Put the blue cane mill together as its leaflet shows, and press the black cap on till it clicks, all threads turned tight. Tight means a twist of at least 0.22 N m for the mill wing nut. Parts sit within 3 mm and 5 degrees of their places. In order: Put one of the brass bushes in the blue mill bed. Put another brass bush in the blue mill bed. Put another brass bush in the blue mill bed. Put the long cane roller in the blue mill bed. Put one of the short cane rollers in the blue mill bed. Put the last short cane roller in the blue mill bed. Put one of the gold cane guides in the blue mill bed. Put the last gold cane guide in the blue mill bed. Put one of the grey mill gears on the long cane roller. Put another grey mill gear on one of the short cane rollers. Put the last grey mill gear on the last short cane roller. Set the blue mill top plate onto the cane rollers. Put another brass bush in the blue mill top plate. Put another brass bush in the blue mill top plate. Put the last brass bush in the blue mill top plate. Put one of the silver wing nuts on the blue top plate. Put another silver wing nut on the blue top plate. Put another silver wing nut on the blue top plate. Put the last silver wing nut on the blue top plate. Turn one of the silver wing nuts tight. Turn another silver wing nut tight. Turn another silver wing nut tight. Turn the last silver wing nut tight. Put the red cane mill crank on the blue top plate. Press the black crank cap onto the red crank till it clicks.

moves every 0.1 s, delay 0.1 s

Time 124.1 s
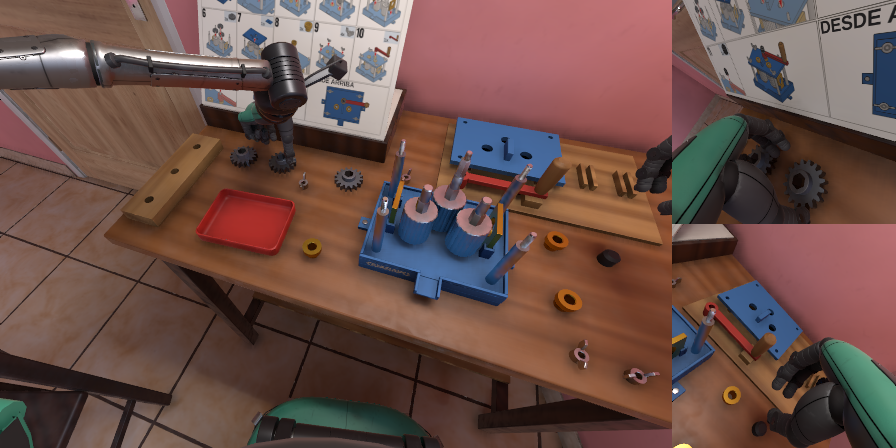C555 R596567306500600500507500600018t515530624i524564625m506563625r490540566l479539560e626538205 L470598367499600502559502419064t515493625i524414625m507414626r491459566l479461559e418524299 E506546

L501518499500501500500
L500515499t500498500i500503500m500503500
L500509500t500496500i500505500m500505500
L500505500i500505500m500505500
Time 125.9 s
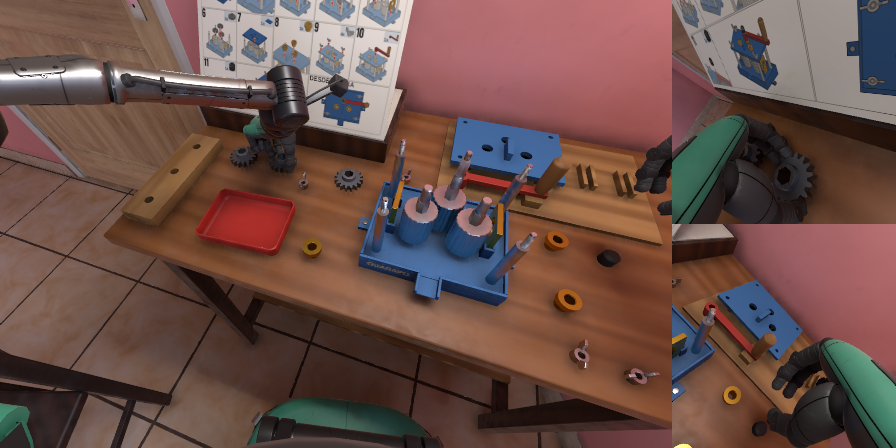C555 R596567306500600500507500600018t515530624i524564625m506563625r490540566l479539560e626538205 L470604367499600502558502419044t515485625i524426626m507426626r490460561l479460555e419527300 E506546

L512460492500508500500i499508498m499509497r500499497l500499498
L520457487500513500500e494479495
L527457484500517500500e496478495
L532459481500519500500t501481497r500499498l500499498e499480496
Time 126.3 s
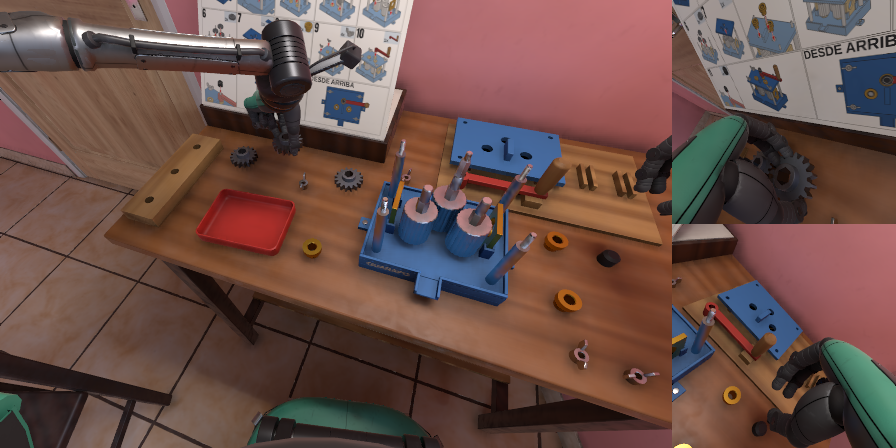C555 R596567306500600500507500600018t515530624i524564625m506563625r490540566l479539560e626538205 L477587363499600502546502411044t515485625i523426625m506426625r490459558l478459553e417520298 E506546

L534462479500519500500e501483497
L536465477500519500500e504484498
L538468476499519500500e506486499
L540469476499519500500e509487499
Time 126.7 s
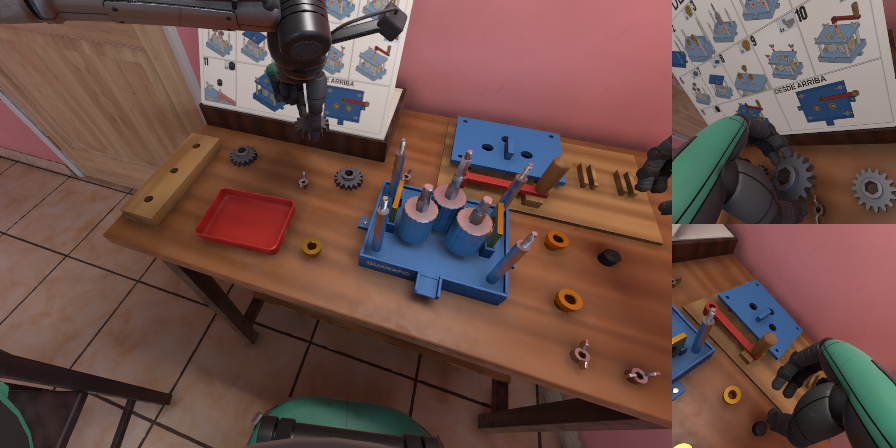C555 R596567306500600500507500600018t515530624i524564625m506563625r490540566l479539560e626538205 L490572354499600503521503402044t515485625i523426625m506426625r490458556l478458551e417512297 E506546

R500500499 L540471476500519499500e511489501
L540475475500519499500e511490501
L539476475500519500500e513489501
L540478475500519500500e517490502
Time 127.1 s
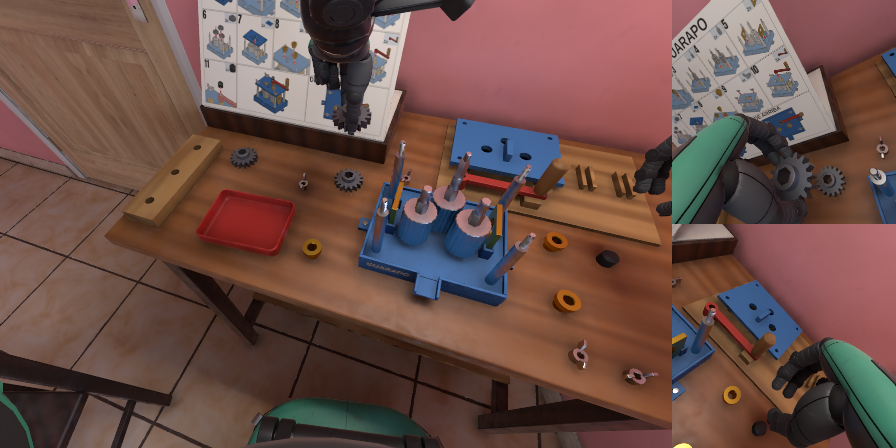C555 R596567306500600500507500600018t515530624i524564625m506563625r490540566l479539560e626538205 L507562344500600502494502400044t515485625i523426625m506426625r490458556l478458551e421508297 E506546

L540479475500519500500e516492502
L539482476499519499500e517493502
L538485476499520499500
L536487477500520499500
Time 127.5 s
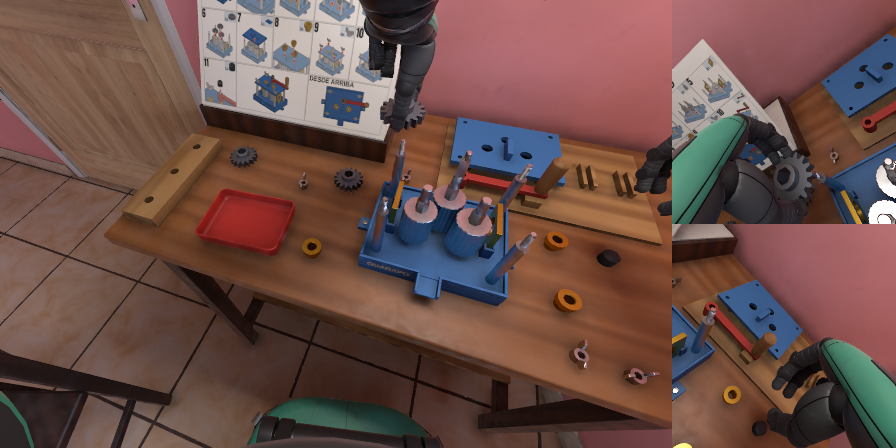C555 R596567306500600500507500600018t515530624i524564625m506563625r490540566l479539560e626538205 L523554334500600502467502406044t515485625i523426625m506426625r490458556l478458551e428504298 E506546

L534492478500519500500
L532496480500519499500
L529502482500518499500
L521510487500514499500
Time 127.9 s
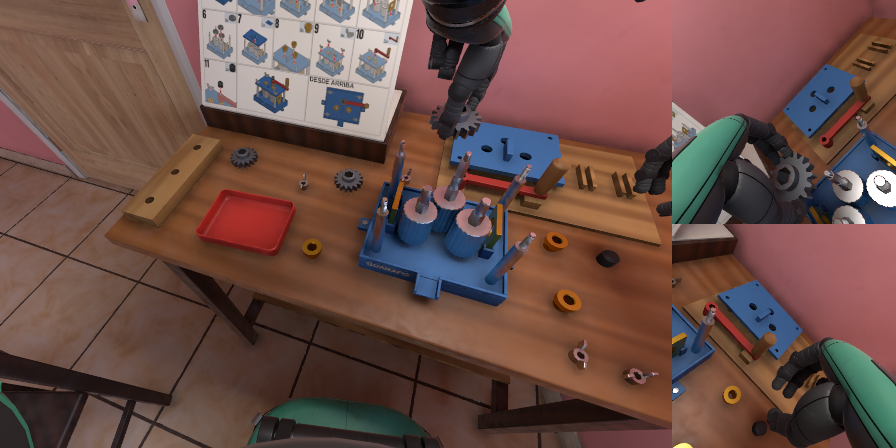C555 R596567306500600500507500600018t515530624i524564625m506563625r490540566l479539560e626538205 L535552326501600502445502416044t515485625i523426625m506426625r490458556l478458551e436504300 E506546

L514515491500509500500e507507503
L506512496e504502501
L502505498
hold
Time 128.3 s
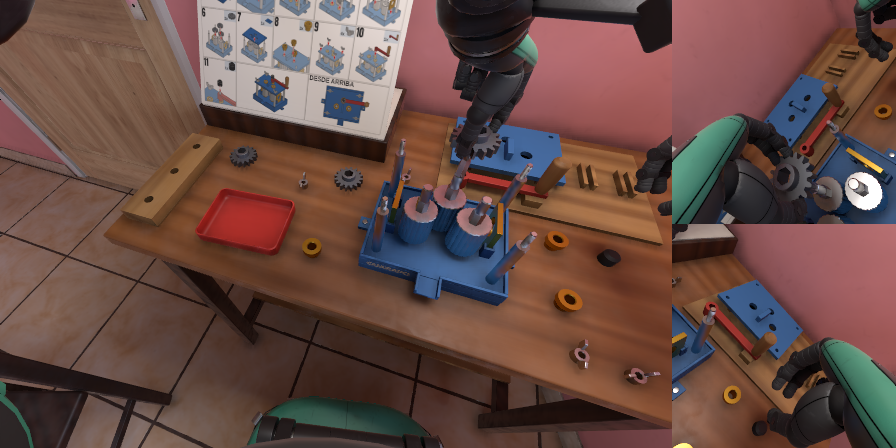C555 R596567306500600500507500600018t515530624i524564625m506563625r490540566l479539560e626538204 L542556322501600501434502425044t515485625i523426625m506426625r490458556l478458551e439506301 E506546

Lt500481497r500499500
hold
L499503499500502499500
L499507499500504500500
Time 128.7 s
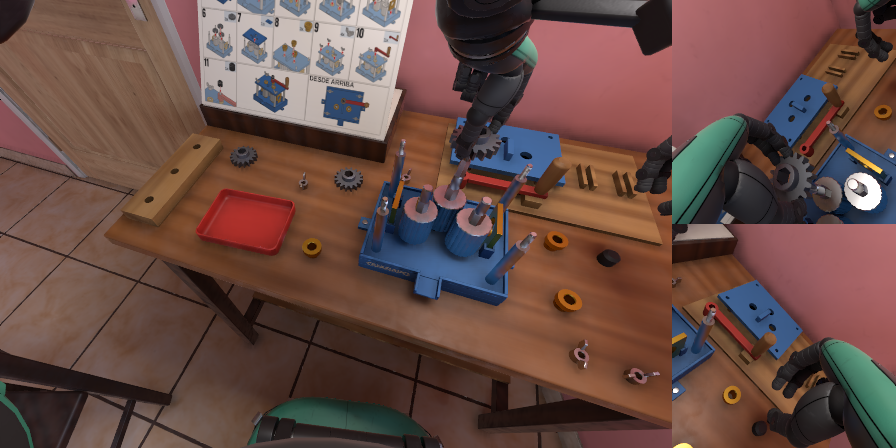C555 R596567306500600500507500600018t515530624i524564625m506563625r490540566l479539560e626538205 L542556322501600501434502425044t514485625i523426625m506426625r490458556l478458551e439506301 E506546

L499511499
L500512500
L500516499
L500521499
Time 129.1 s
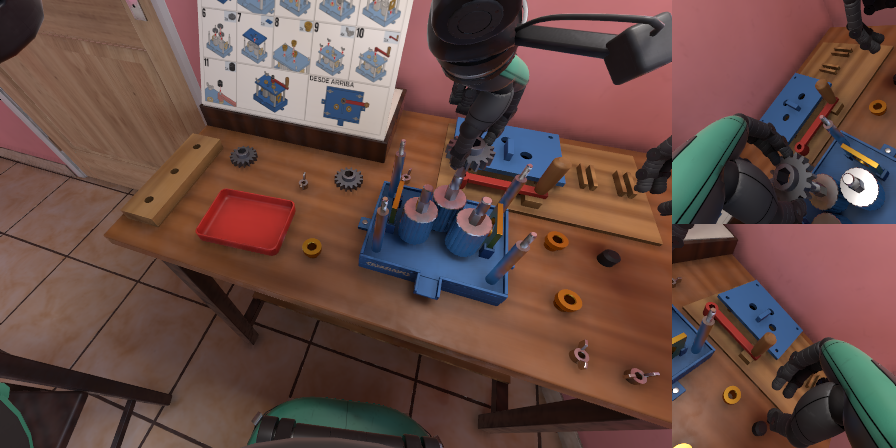C555 R596567306500600500507500600018t515530624i524564625m506563625r490540566l479539560e626538205 L542561322501600501431502427044t514485625i523426625m506426625r490457556l478458551e439509301 E506546

L500524499
L500524500
L500524500e501508502
L499524500e502509502
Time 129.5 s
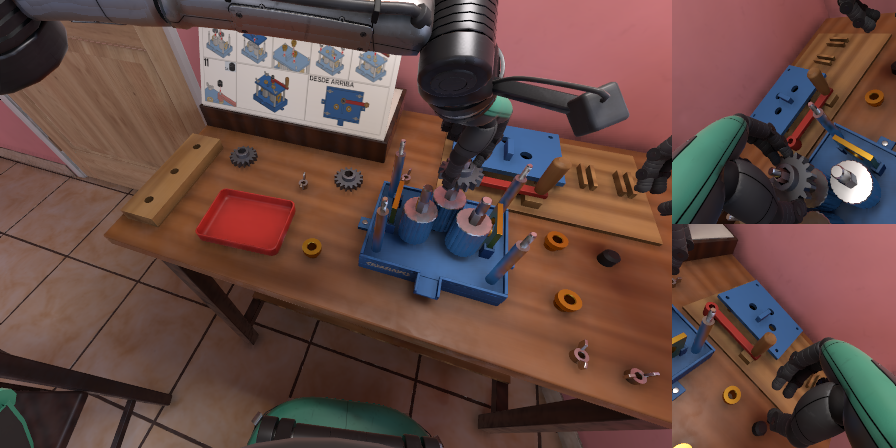C555 R596567306500600500507500600018t515530624i524564625m506563625r490540566l479539560e626538205 L542571322501600501431502427044t514485625i523426625m506426625r490457556l478458551e439513303 E506546

L499521499e501509502
L500516499e501506501
Re500502501 L500508500e501502500
L500502500e500501500
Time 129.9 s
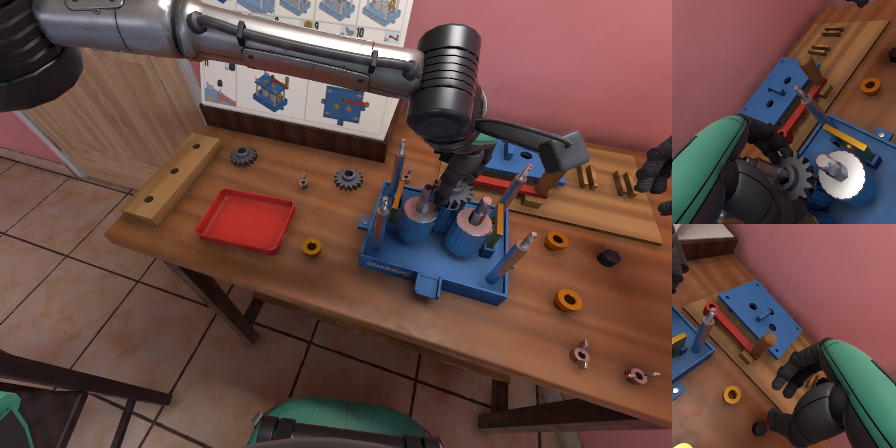C555 R596567306500600500507500600018t515530624i524564625m506563625r490540566l479539560e626538204 L542580322501600501431502427044t514485625i523426625m506426625r490457556l478458551e440517303 E506546

hold
hold
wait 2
Lt500490499i500504500m500504499
Lt499500500i500501500m500501500
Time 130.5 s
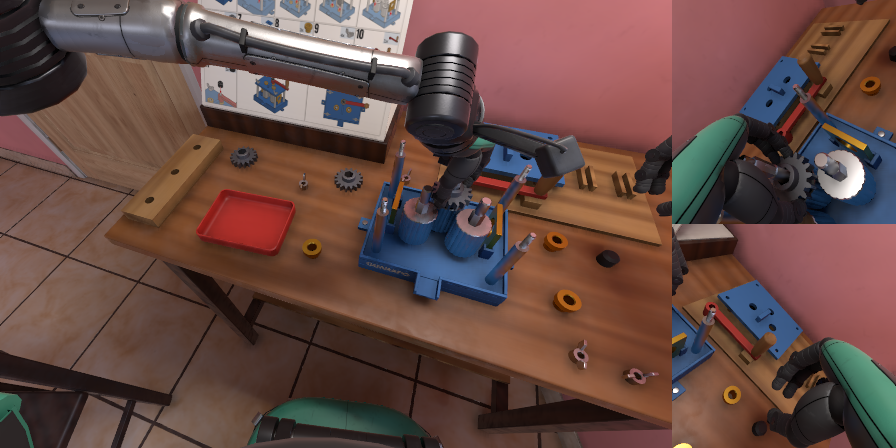C555 R596567306500600500507500600018t515530624i524564625m506563625r490540566l479539560e626539205 L542580322501600501431502427044t514485625i523426625m506426625r490457556l478458551e440517304 E506546

Lt500501500i500499500m500499500
Lt500501500i500499500m500499500
Lt500502500i500498500m500498500
Lt500503500i500497500m500497500
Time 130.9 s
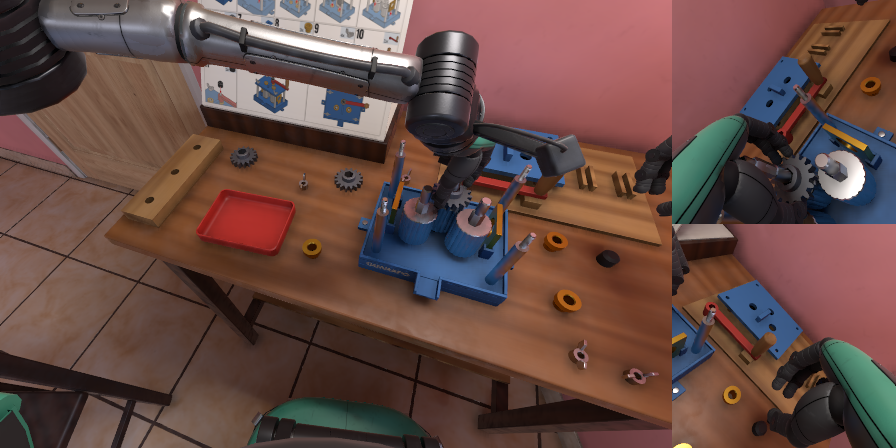C555 R596567306500600500507500600018t515530624i524564625m506563625r490540566l479539560e626539205 L542580322501600501431502427049t514487625i524424625m506424626r490457556l478458551e440517304 E506546

Lt501504500i500494500m500493500r500500503l500501503
Lt501502500r500501504
Lt501500500r500502507l501502506
hold
L500494500t500503500i500496500m500496500r500499503l500500503
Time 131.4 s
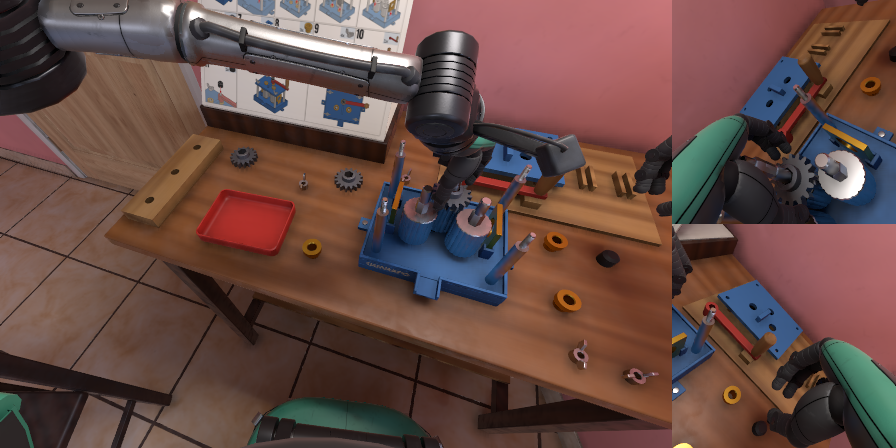C555 R596567306500600500507500600018t515530624i524564625m506563625r490540566l479539560e626539205 L542580322501600501431502427058t515490625i524418625m506417626r490459560l478460555e440517304 E506546

L500484500r500500502l500500502
L498472501500502500500r500500502
L495465503500504500500r500501502
L490466508500508500500i500499500l501500501
